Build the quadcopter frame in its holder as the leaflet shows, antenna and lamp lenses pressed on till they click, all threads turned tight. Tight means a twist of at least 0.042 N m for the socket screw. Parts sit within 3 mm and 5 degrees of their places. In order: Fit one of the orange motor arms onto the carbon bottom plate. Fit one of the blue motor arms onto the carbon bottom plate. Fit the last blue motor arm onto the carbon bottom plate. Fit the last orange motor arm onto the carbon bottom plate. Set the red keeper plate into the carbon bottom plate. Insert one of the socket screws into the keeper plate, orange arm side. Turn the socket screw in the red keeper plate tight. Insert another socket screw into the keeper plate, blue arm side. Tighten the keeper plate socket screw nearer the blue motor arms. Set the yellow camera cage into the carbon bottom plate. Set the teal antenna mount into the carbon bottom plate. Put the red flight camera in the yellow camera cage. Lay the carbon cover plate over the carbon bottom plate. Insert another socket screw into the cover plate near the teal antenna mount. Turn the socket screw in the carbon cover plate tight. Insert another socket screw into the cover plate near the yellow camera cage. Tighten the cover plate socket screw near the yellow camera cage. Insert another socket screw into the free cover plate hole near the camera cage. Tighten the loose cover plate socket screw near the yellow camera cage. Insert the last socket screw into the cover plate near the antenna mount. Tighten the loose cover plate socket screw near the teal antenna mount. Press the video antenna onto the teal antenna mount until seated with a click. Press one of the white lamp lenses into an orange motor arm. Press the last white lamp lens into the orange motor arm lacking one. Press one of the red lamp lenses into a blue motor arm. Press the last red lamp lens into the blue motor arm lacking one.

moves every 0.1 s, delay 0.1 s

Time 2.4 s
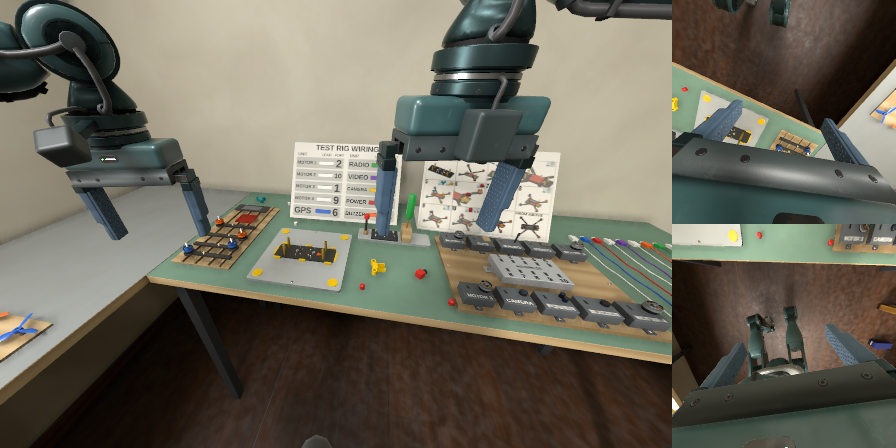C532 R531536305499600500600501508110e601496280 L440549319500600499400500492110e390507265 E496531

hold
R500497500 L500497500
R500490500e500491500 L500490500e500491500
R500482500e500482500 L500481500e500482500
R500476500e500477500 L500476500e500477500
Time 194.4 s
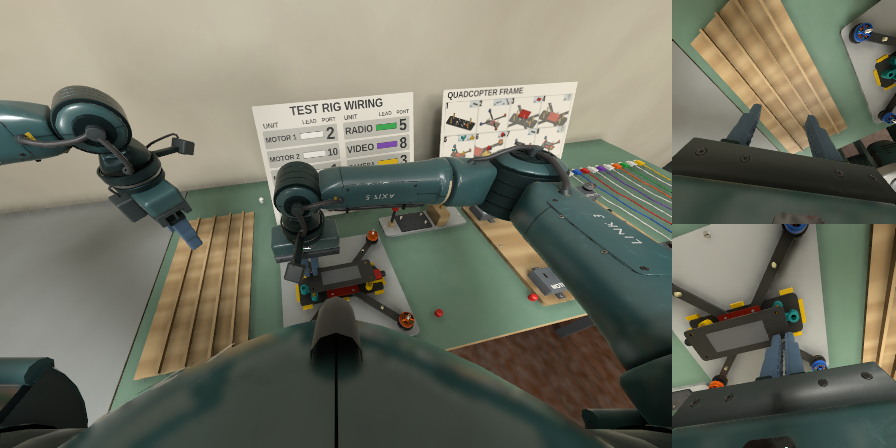C548 R491606311500600500400500492005e566551313 L432586316500600500581501442062e377525266 E500548

R500500501500563501500
R500500501500563500500
R500500501500564500500
R500500501500558500500
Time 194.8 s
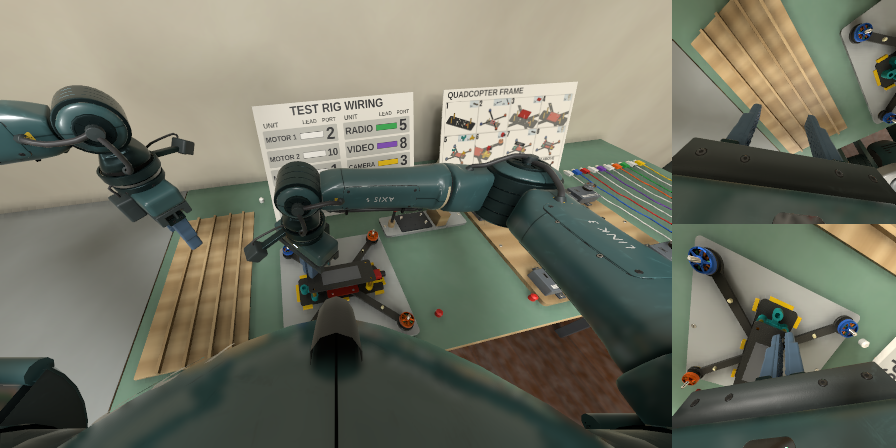C548 R491606311500600500432500573005e566554312 L432586317500600500581501442062e377525266 E500548

R500500500500537500500
R500499500500515500500
R500499500500503500500
hold
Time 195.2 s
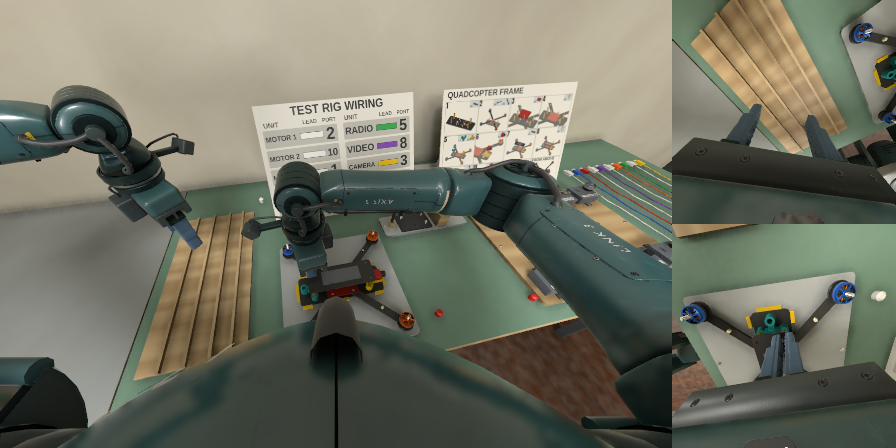C548 R491606311500600500470500595005e566556312 L432586316500600500581501442062e377525266 E500548

hold
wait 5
R500499500500475500510
R500499500500450500507
R500499500501438500500
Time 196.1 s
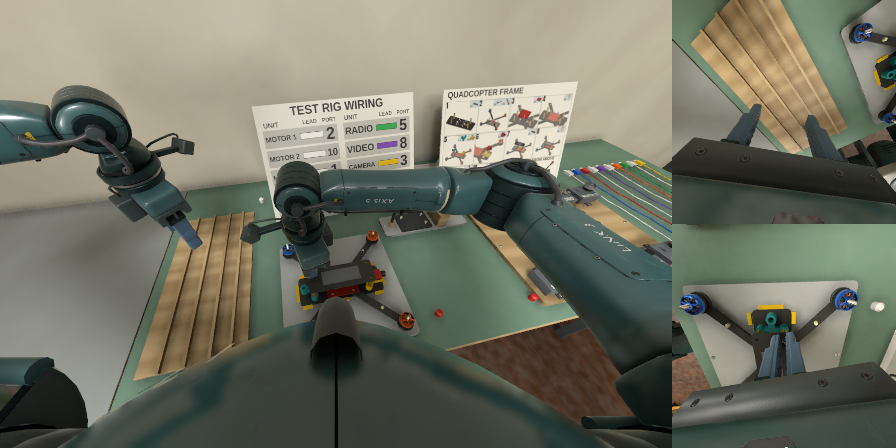C548 R491606311500600500450500586012e566556312 L432586316500600500581501442062e377525266 E500548

R500500500501438500500
R500500500500436500500
R500500500500437500500
R500500500500437500500
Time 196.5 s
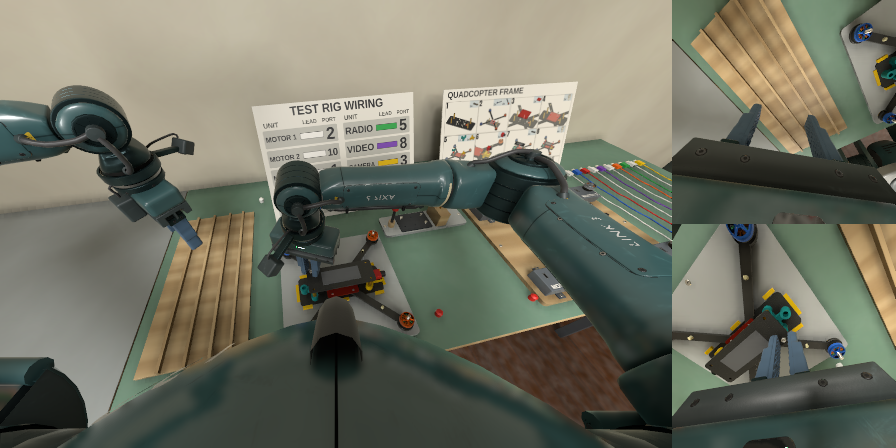C548 R491606311500600500401500515012e566552312 L432586316500600500581501442062e377525266 E500548

R501501500500437500500
R500500500500438500500
R500500500501437500500
R500500500501438500500
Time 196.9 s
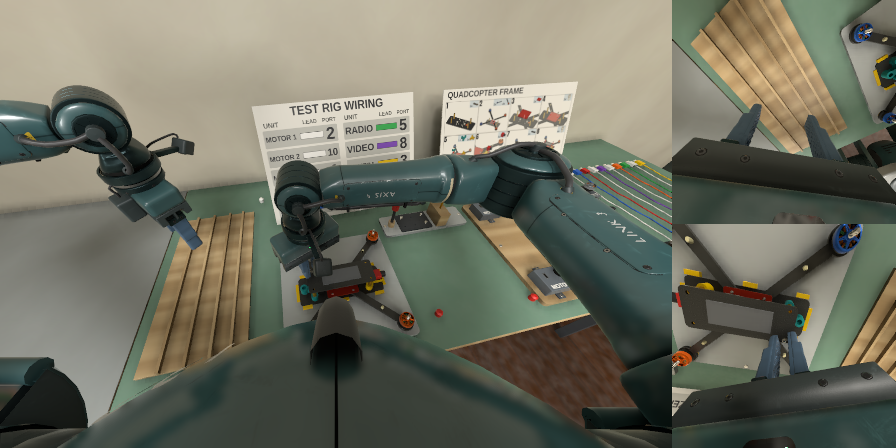C548 R491606311500600500427500432012e566550313 L432586316500600500581501442062e377525266 E500548

R500500500500438500500
R500500500500437500500
R500500500500437500500
R500500500500436500500
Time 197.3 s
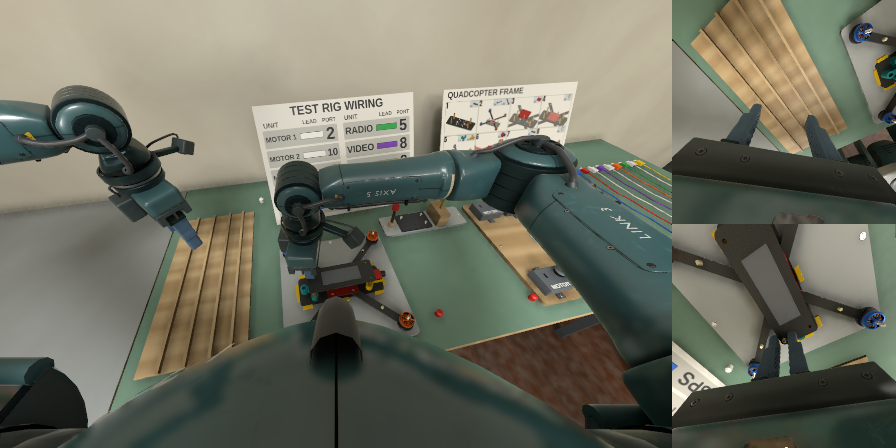C548 R491606311500600500507500400012e566548313 L432586316500600500581501442062e377525266 E500548

R500500500500437500500
R500500500500438500500
R500500500501437500500
R500500500501437500500
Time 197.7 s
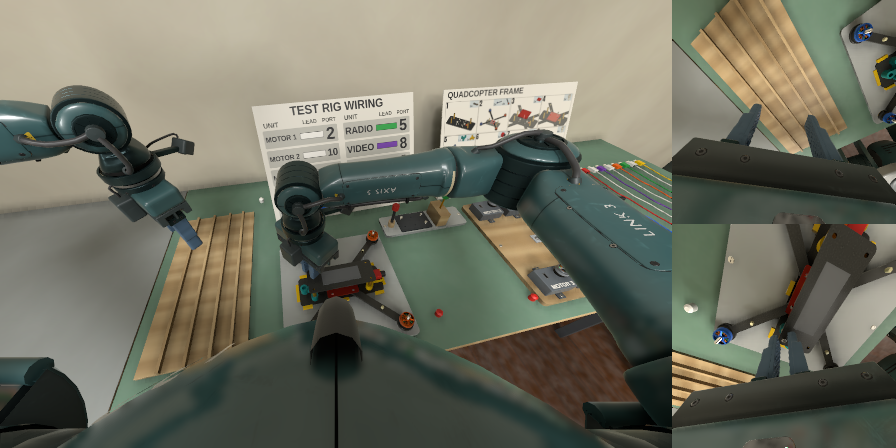C548 R491606311500600500582500443012e566546313 L432586316500600500581501442062e377525266 E500548

R500500500500437500500
R500500500500437500500
R500500500500437500500
R500500500500437500500
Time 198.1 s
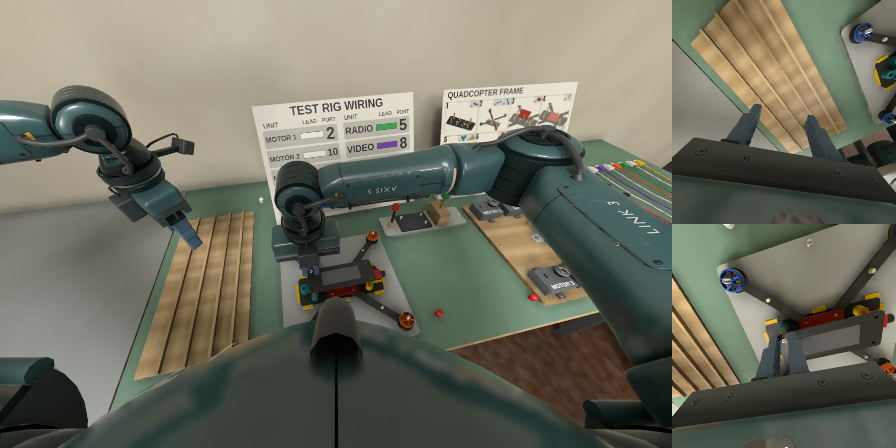C548 R491606311499600500596500529012e566545313 L432586316500600500581501442062e377525266 E500548

R500500500500437499500
R500500500501438500500
R500500500501445500488
R500500500500487500500
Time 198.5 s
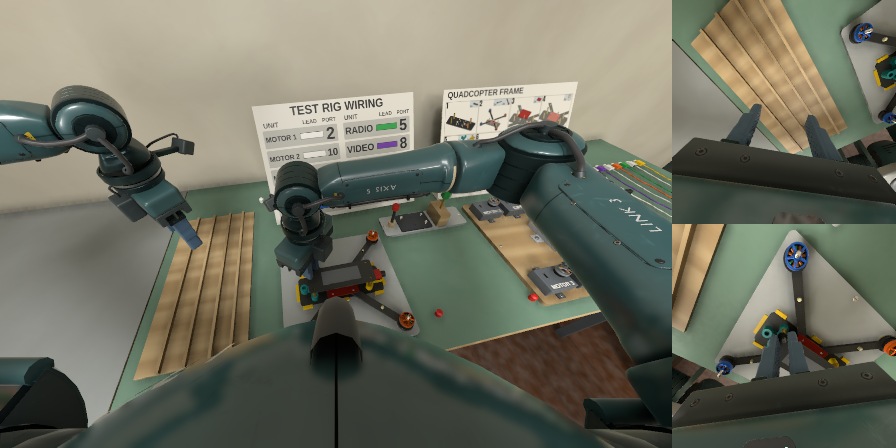C548 R491606311500600500538500592012e565544313 L432586316500600500581501442062e377525266 E500548

R500500500500532500500
R500500500500557500500
R500500500500563500500
R500500500499563500500
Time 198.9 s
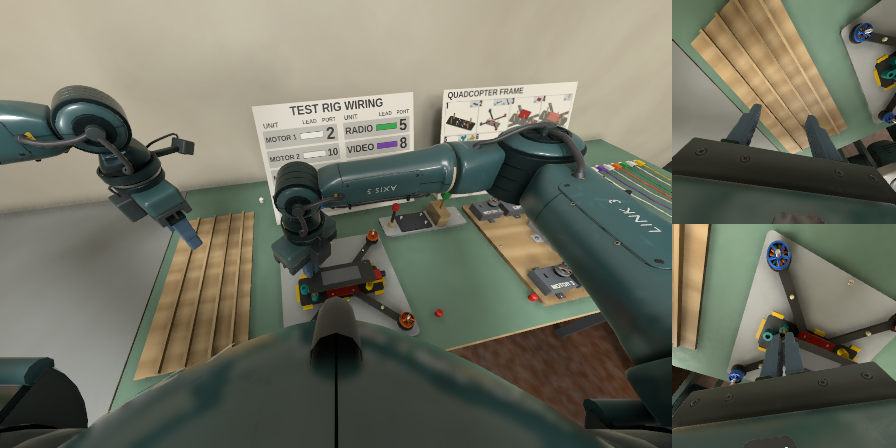C548 R491606311500600500573500568005e565544313 L432586316500600500581501442062e377525266 E500548

R500500500500563500500
R500500500500563500500
R500500500500562501500
R500500500500563501500
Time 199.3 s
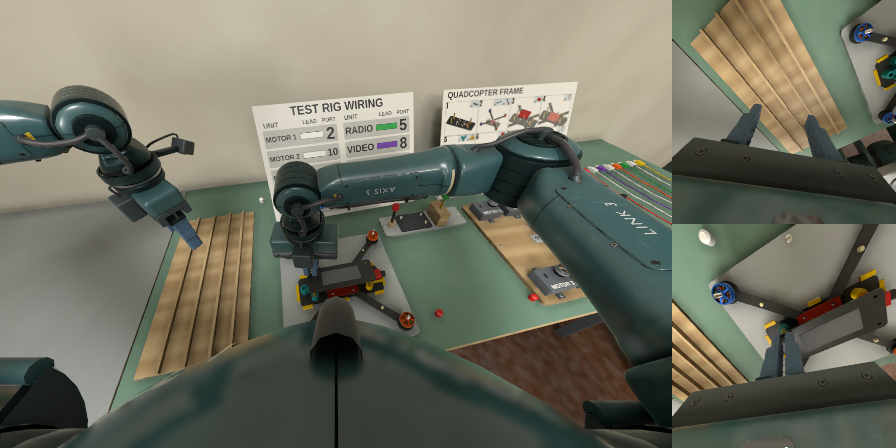C548 R491606311500600500599500485005e565545313 L432586316500600500581501442062e377525266 E500548

R500500500500563500500
R500500500500563500500
R500500500500563500500
R500500500500563500500
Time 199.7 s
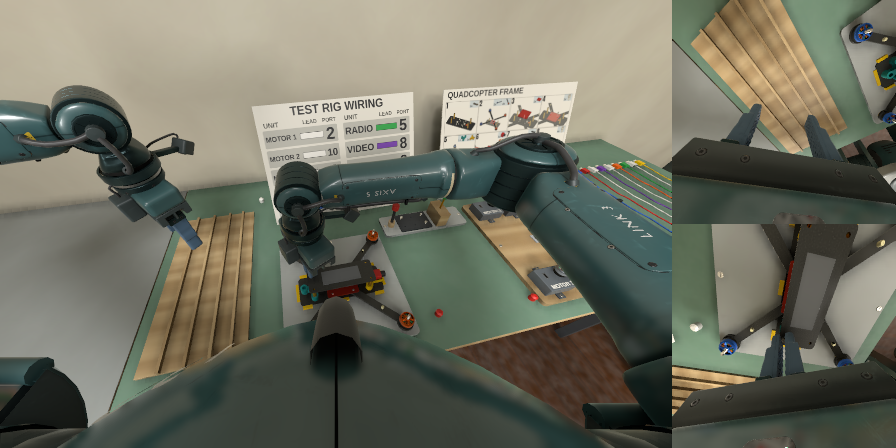C548 R491606311500600500550500413005e565547313 L432586316500600500581501442062e377525266 E500548

R500500500500563501500
R500500500500563501500
R500500500500563500500
R500500500499563500500
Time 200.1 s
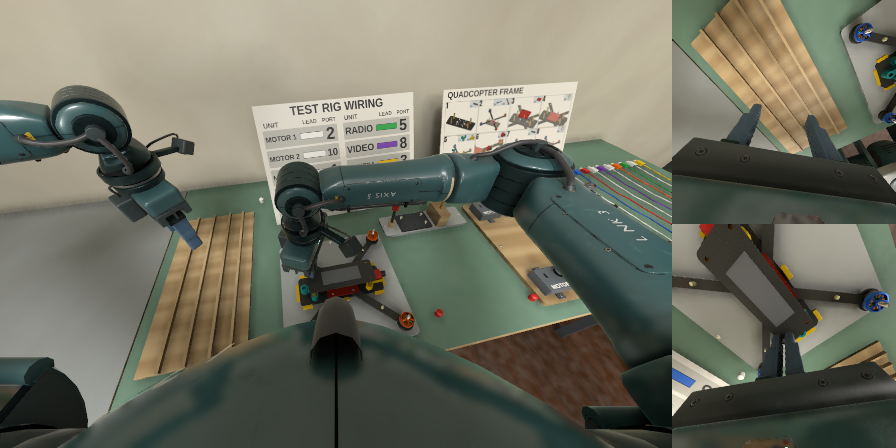C548 R491606311500600501464500407005e566549313 L432586316500600500581501442062e377525266 E500548

R500499500499563500500e500501500
R500499500500563500500
R500500500500564500500
R500500500500563500500
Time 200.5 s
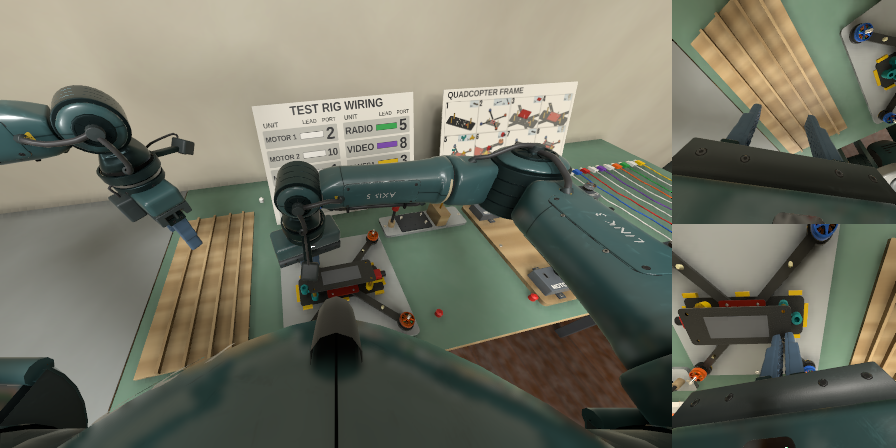C548 R491606311500600500405500470005e566550313 L432586316500600500581501442062e377525266 E500548

R500499500500563500500
R500499500500563500500
R499499500500564500500
R499499500500563500500
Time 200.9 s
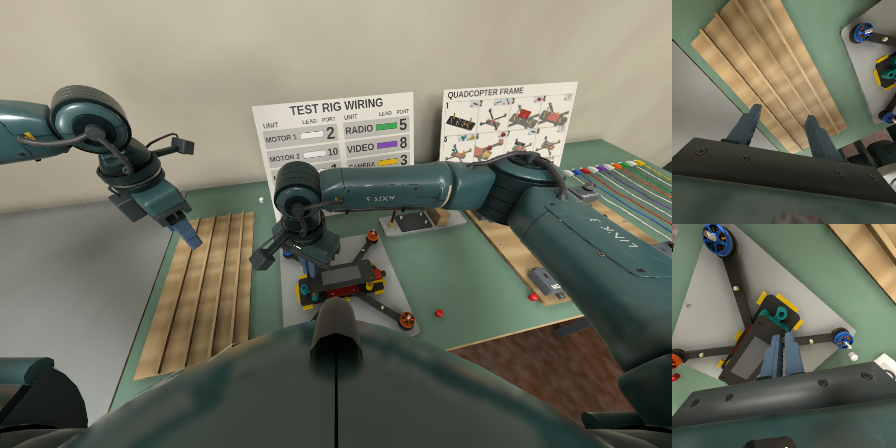C548 R491606311500600500417500556005e566553312 L432586316500600500581501442062e377525266 E500548

R500499500500558501500
R500500500500538501500
R500500500500515500500
hold
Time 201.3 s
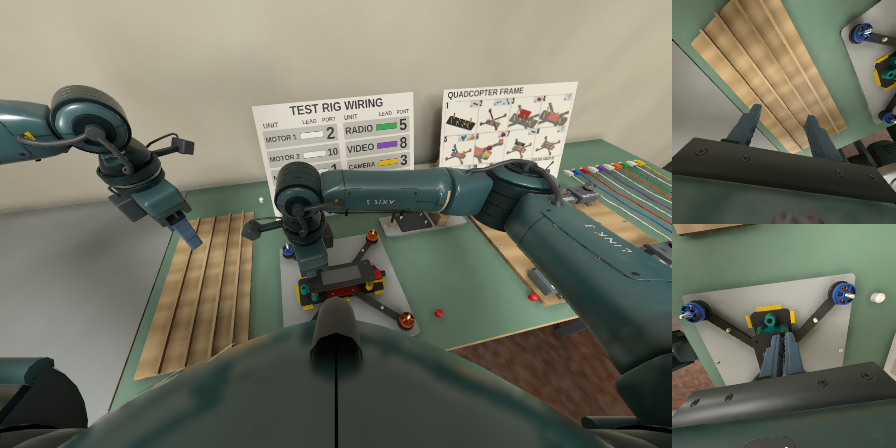C548 R491606311500600500470500595005e566556312 L432586316500600500581501442062e377525266 E500548

hold
R500499500500475500510
R500499500500450500507
R500500500500438500500
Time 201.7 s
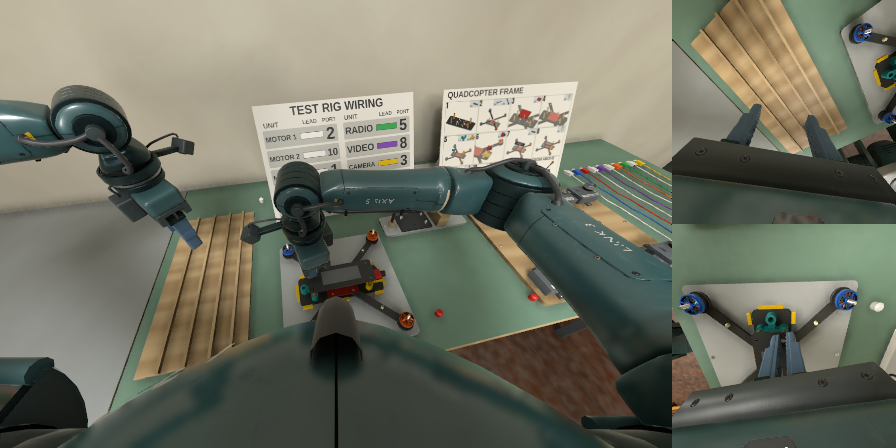C548 R491606311500600500450500587012e566556312 L432586316500600500581501442062e377525266 E500548

R500501500500437500500
R500501500500436500500
R500500500500437500500
R500500500500437500500
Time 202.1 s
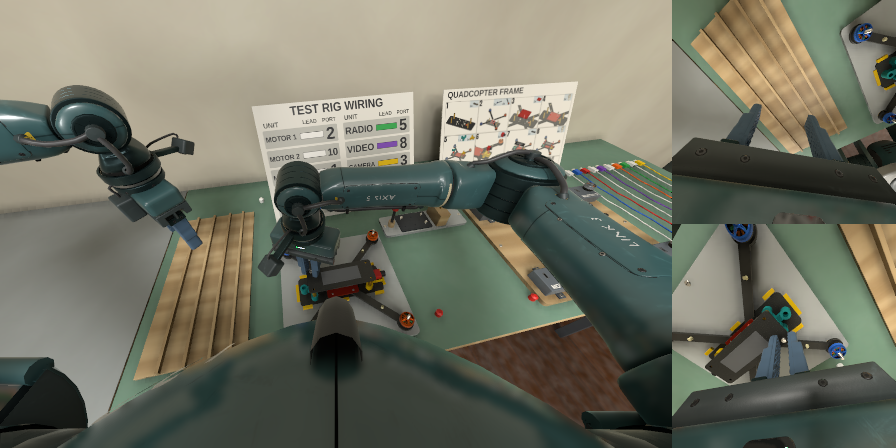C548 R491606311500600500401500515012e566553312 L432586316500600500581501442062e377525266 E500548

R500500500501437500500
R500500500501437500500
R500499500500437500500
R500500500500437500500
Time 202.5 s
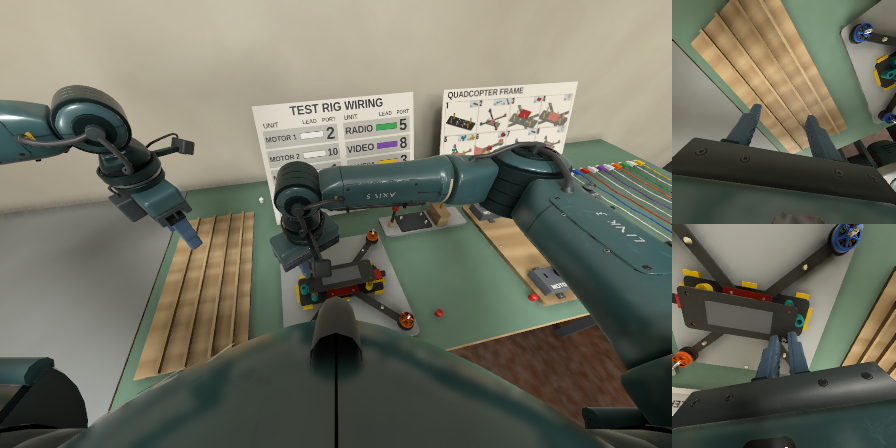C548 R491606311500600500427500432012e566550313 L432586316500600500581501442062e377525266 E500548

R500500500500438500500
R500500500500437500500
R500500500500437500500
R500500500500437500500
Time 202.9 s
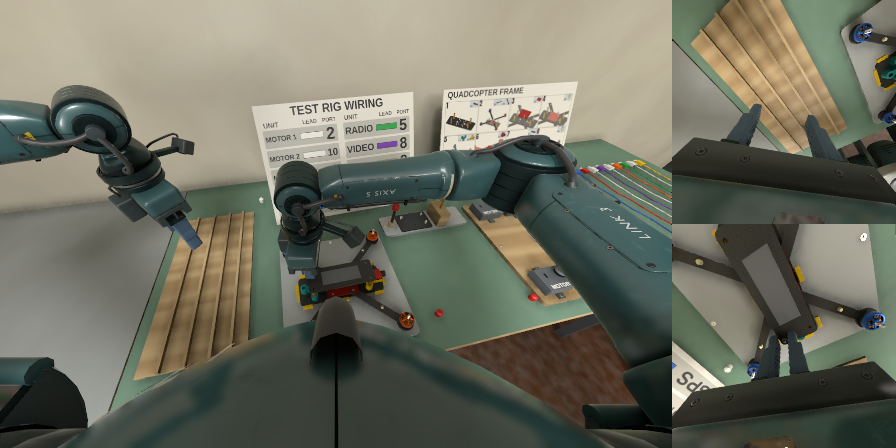C548 R491606311500600500507500400012e565548313 L432586316500600500581501442062e377525266 E500548

R500500500500437500500
R500500500500438500500
R500500500500437500500
R500500500500436500500
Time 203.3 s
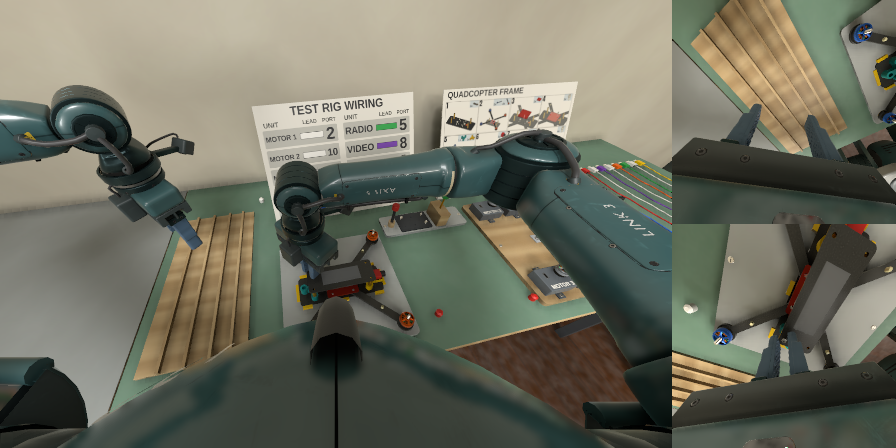C548 R491606311500600500582500443012e565546313 L432586316500600500581501442062e377525266 E500548

R500500500500436500500
R500500500500438500500
R500500500500438500500
R500500500500437500500
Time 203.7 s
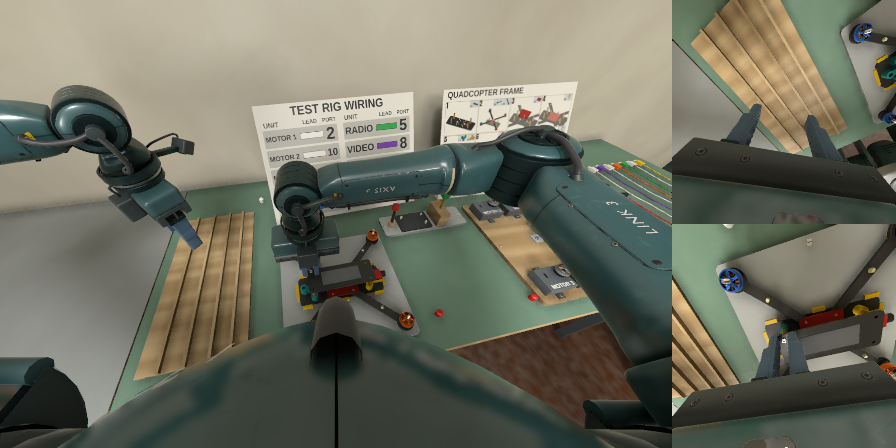C548 R491606311500600500596500529012e565545313 L432586316500600500581501442062e377525266 E500548

R500500500500437500500
R500500500500436500500
R500500500500446500488
R500500500500487500500
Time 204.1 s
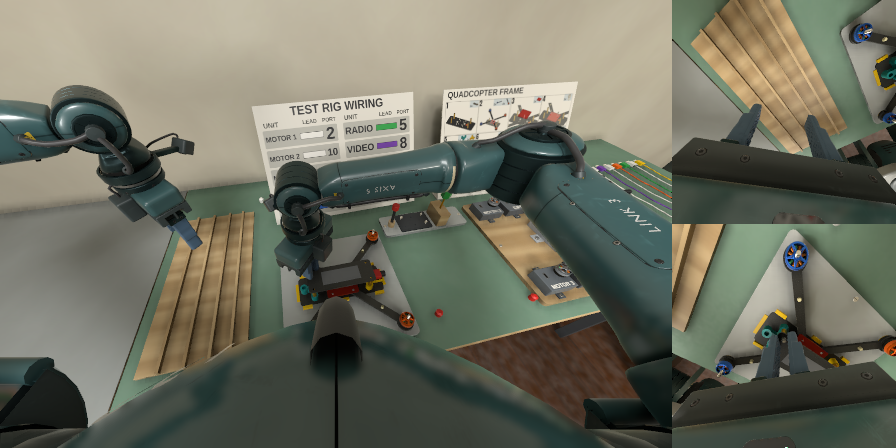C548 R491606311500600500538500593012e565544313 L432586316500600500581501442062e377525266 E500548

R500500500500532500500
R500500500500557500500
R500500500500563500500
R500500500500564500500
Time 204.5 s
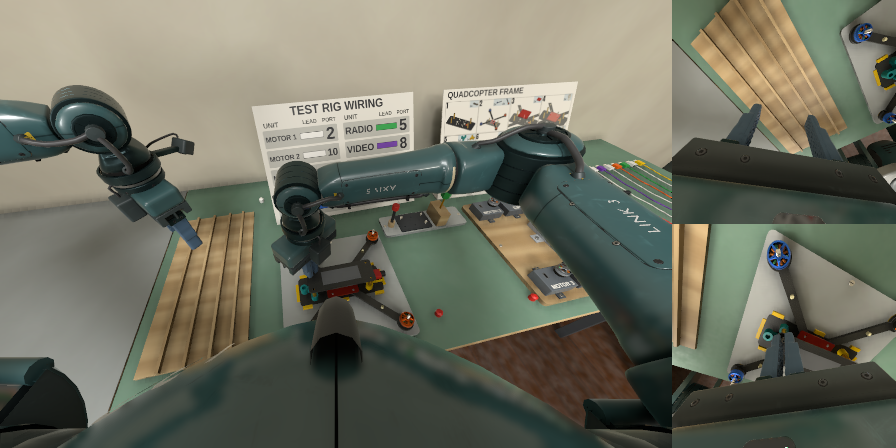C548 R491606311500600500581500559005e565544313 L432586316500600500581501442062e377525266 E500548

R500500500500562500500
R500500500500563500500
R500500500500564500500
R500500500500563500500
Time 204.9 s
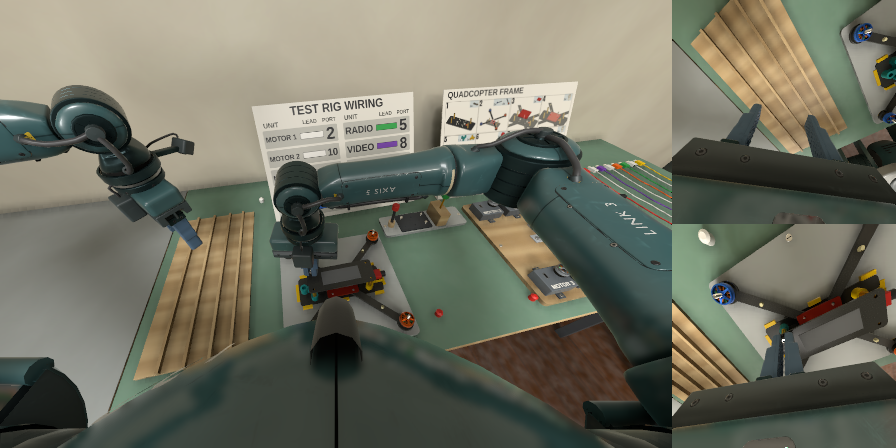C548 R491606311500600500599500486005e565545313 L432586316500600500581501442062e377525266 E500548

R500500500500563501500
R500500500500562501500
R500500500500563500500
R500500500500564500500
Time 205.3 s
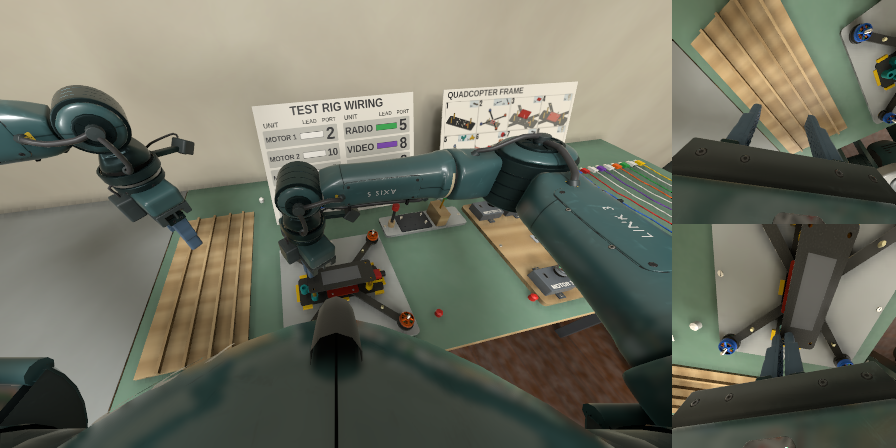C548 R491606311500600500551500414005e566547313 L432586316500600500581501442062e377525266 E500548

R500500500500563500500
R500500500500563500500
R500500500500563500500e500500500
R500500500500564500500
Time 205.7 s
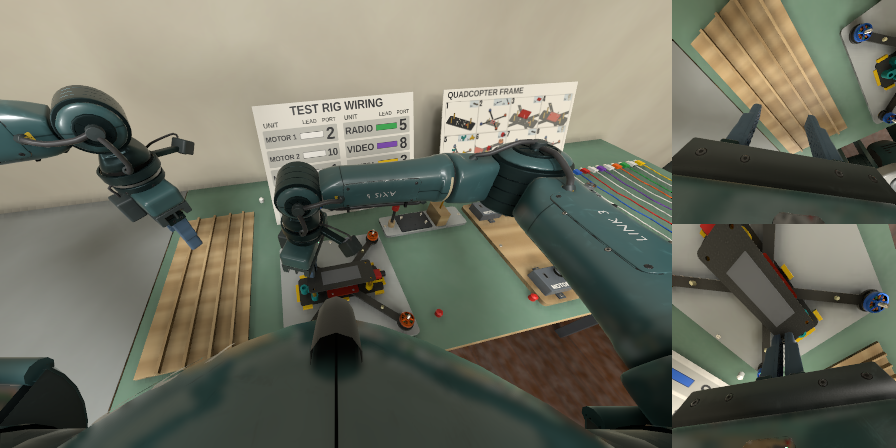C548 R491606311500600500465500406005e566549313 L432586316500600500581501442062e377525266 E500548

R500500500500564500500
R500500500499563500500
R500500500499563500500
R500500500500564500500
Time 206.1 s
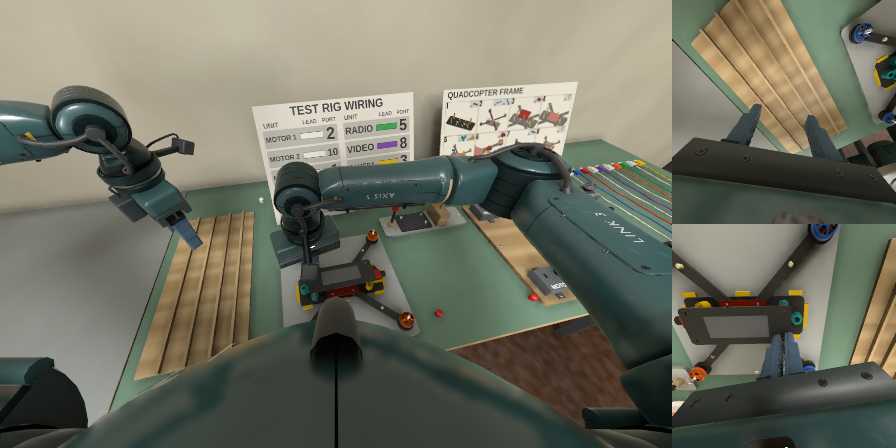C548 R491607311500600500402500480005e566551313 L432587316500600500581501442062e377525266 E500548

R500500500500563500500
R500500500500562500500
R500500500500563500500
R500500500500563500500
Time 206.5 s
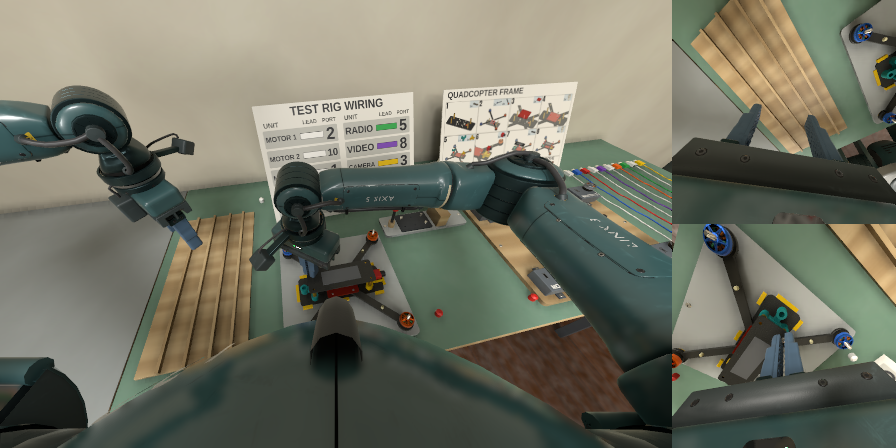C548 R491607311500600500417500556005e566553312 L432587316500600500581501442062e377525266 E500548

R500500500500558500500
R500500500500538500500
R500500500500516500500
hold
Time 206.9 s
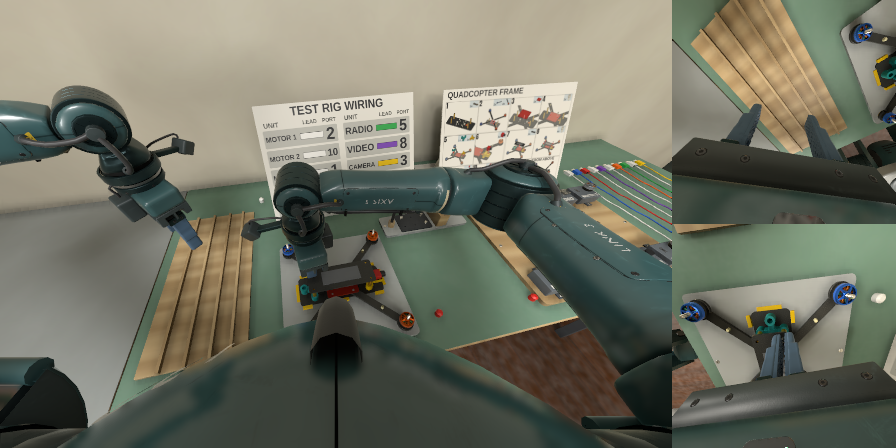C548 R491607311500600500470500595005e565556312 L432587316500600500581501442062e377525266 E500548

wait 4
R500501500
hold
hold
R500501500500475500510
R500501500500450500508
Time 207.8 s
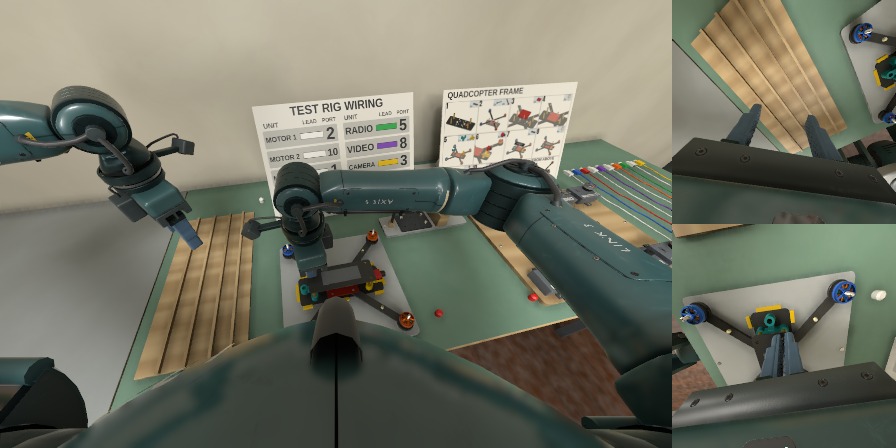C548 R491607311500600500468500595005e565556312 L432587317500600500581501442062e377525266 E500548

R500501500500438500500
R500500500500437500500
R500500500500436500500
R500499500500436500500
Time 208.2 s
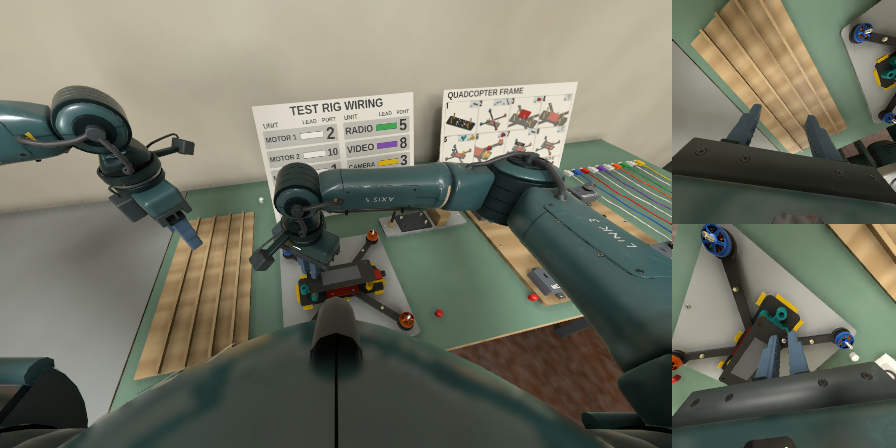C548 R491607311500600500407500537013e566553312 L432587316500600500581501442062e377525266 E500548

R500500500500437500500
R500500500500437500500
R500500500500437500500
R500500500500436500500
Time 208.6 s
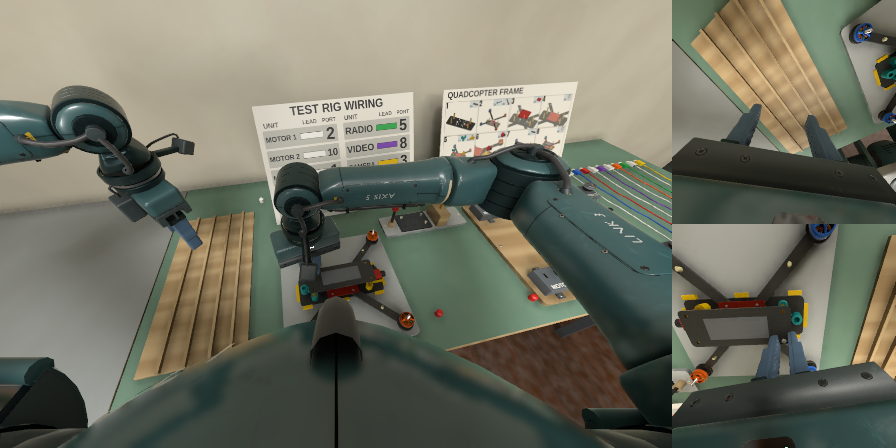C548 R491607311500600500413500450013e566551313 L432587316500600500581501442062e377525266 E500548

R500500500500437500500
R500500500500437500500
R500500500500437500500
R500500500500437500500
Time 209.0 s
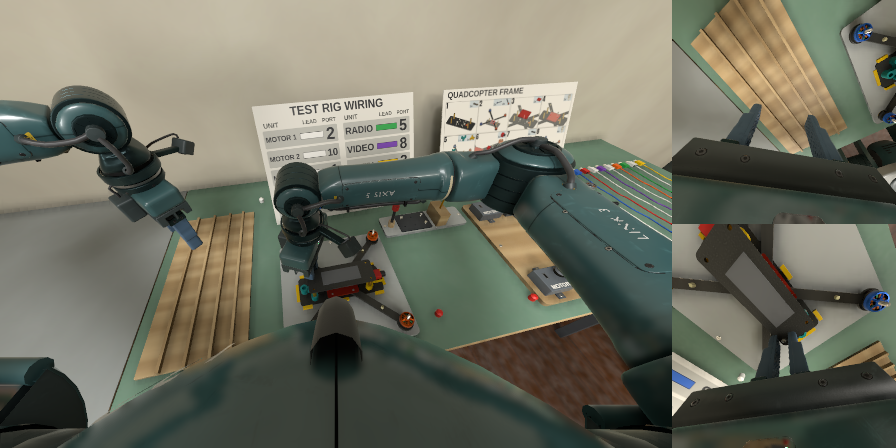C548 R491607311500600500485500401013e565548313 L432587316500600500581501442062e377525266 E500548

R500500500500437500500
R500500500500438500500
R500500500500437500500
R500500500500437500500
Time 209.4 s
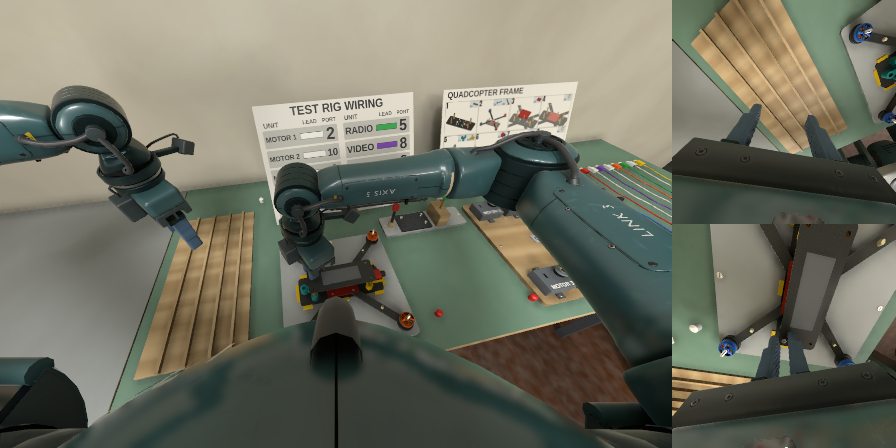C548 R491607311500600500567500426013e565546313 L432587316500600500581501442062e377525266 E500548

R500500500500436500500
R500500500500437500500
R500500500500437500500
R500500500500437500500
